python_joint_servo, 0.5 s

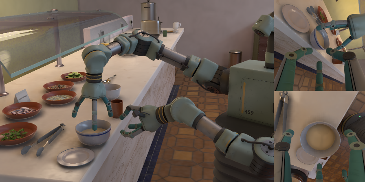R joints -43 128 37 79 -96 98 48, 515 -480 100, 5 -7 -100, -42 90 -8, 142, tips 0 -83 147, 71 41 147, -71 41 146. L joints 73 -8 -69 87 -139 54 1, 479 -334 100, 22 -89 -41, 10 -39 91, 44, tips 0 30 147, 26 -15 147, -26 -15 147. Torso joints 350. Camera 1209 432 557, -68 -67 -30, -69 72 -2
right.servo_j([-0.758, 2.232, 0.647, 1.378, -1.673, 1.707, 0.841])
right.gripper.move(0.142)
right.move_thumb(0.000, -0.083, 0.147)
right.move_index(0.071, 0.041, 0.147)
right.move_middle(-0.071, 0.041, 0.146)
left.servo_j([1.282, -0.135, -1.210, 1.522, -2.422, 0.946, 0.024])
left.gripper.move(0.044)
left.move_thumb(0.000, 0.030, 0.147)
left.move_index(0.026, -0.015, 0.147)
left.move_middle(-0.026, -0.015, 0.147)
torso.move(0.350)

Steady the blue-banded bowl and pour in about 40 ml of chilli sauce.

right.servo_j([-0.725, 2.255, 0.633, 1.346, -1.660, 1.750, 0.798])
